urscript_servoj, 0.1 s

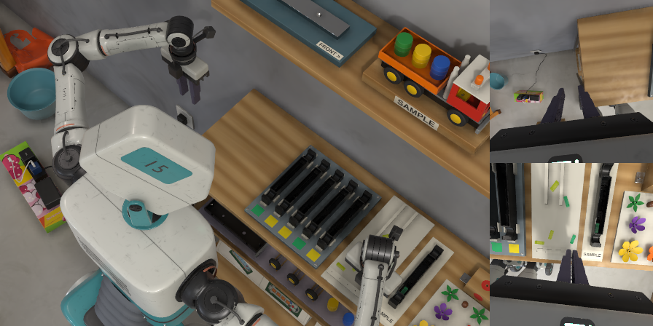R joints 105 86 -98 117 92 -93 33, 372 -411 54, 6 0 -100, -3 -100 0, 4. L joints 101 56 -82 104 100 -105 -129, 438 281 132, 0 0 -100, 3 -100 0, 35. Torso joints 247. Base. Camera -254 -656 1734, 35 37 -86, 70 -71 -2
servoj([1.8341, 1.4987, -1.7081, 2.0421, 1.6144, -1.6218, 0.5744]) # right
rq_move(248) # right
servoj([1.7546, 0.9828, -1.4236, 1.8112, 1.7490, -1.8322, -2.2494]) # left
rq_move(186) # left
set_torso([0.247])
set_base([0.000, 0.000, 0.0000])

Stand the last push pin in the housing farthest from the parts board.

servoj([1.9677, 1.4037, -1.8131, 2.0341, 1.6580, -1.6295, 0.6516]) # right
rq_move(244) # right
servoj([1.7586, 0.9833, -1.4282, 1.8094, 1.7509, -1.8307, -2.2515]) # left
set_base([0.000, 0.000, 0.0001])
